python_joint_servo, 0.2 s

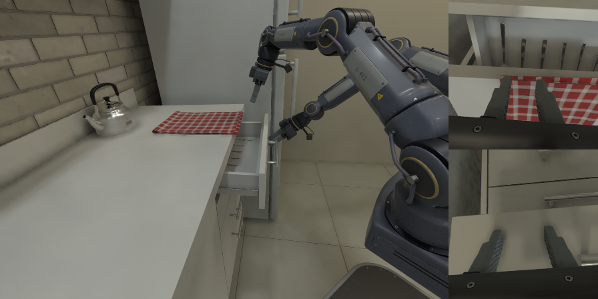R joints 12 71 24 79 -18 0 -44, 668 -10 8, 54 54 -64, -71 71 0, 51. L joints -29 66 -27 35 -11 78 60, 687 75 225, 24 22 -95, -68 74 0, 30. Torso joints 478. Camera 21 639 477, 75 -45 -48, -55 -83 -8
right.servo_j([0.204, 1.236, 0.419, 1.371, -0.311, 0.009, -0.760])
right.gripper.move(0.051)
left.servo_j([-0.504, 1.148, -0.473, 0.605, -0.193, 1.359, 1.046])
left.gripper.move(0.030)
torso.move(0.478)

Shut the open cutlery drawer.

right.servo_j([0.127, 1.350, 0.443, 1.162, -0.313, 0.065, -0.757])
left.servo_j([-0.456, 1.114, -0.487, 0.651, -0.214, 1.285, 0.990])
left.gripper.move(0.070)
